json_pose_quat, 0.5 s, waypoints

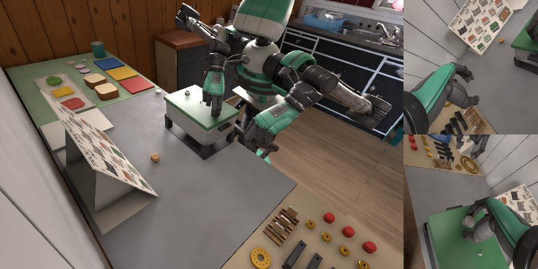R 446 155 184, 0 0 -100, 65 76 0, 45, tips 15 17 124, 24 77 125, 6 77 125, -10 41 62, -21 39 56. L 485 405 231, 0 0 -100, -97 26 0, 45, tips 15 -17 124, 24 -77 125, 6 -76 126, -10 -40 66, -21 -39 60. Base. Camera 904 668 638, -47 -60 -65, -82 57 7
{"right": {"position": [0.446, 0.155, 0.184], "rotation": [0.000, -0.344, -0.939, 0.002], "gripper": 0.045, "thumb": [0.015, 0.017, 0.124], "index": [0.024, 0.077, 0.125], "middle": [0.006, 0.077, 0.125], "ring": [-0.010, 0.041, 0.062], "little": [-0.021, 0.039, 0.056]}, "left": {"position": [0.485, 0.405, 0.231], "rotation": [0.001, -0.608, 0.794, 0.000], "gripper": 0.045, "thumb": [0.015, -0.017, 0.124], "index": [0.024, -0.077, 0.125], "middle": [0.006, -0.076, 0.126], "ring": [-0.010, -0.040, 0.066], "little": [-0.021, -0.039, 0.060]}, "base": [0.000, 0.000, 0.000]}

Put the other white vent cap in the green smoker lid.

{"right": {"position": [0.446, 0.136, 0.219], "rotation": [0.001, -0.352, -0.936, 0.002], "index": [0.023, 0.077, 0.125], "ring": [-0.010, 0.041, 0.065], "little": [-0.022, 0.039, 0.059]}, "left": {"gripper": 0.044, "index": [0.023, -0.077, 0.125]}}
